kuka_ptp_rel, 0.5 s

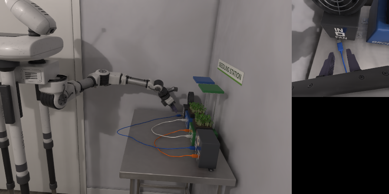R joints -63 98 100 70 -82 -49 -32, 922 345 55, 59 19 -79, 31 -95 0, 31. Torso joints 607. Camera 657 -1081 612, 4 95 -32, 100 -2 5

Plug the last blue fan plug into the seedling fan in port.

PTP_REL {A1 4.81, A2 -3.69, A3 1.44, A4 -8.84, A5 -0.64, A6 2.37, A7 3.86}
SET_torso({t1 1.6})
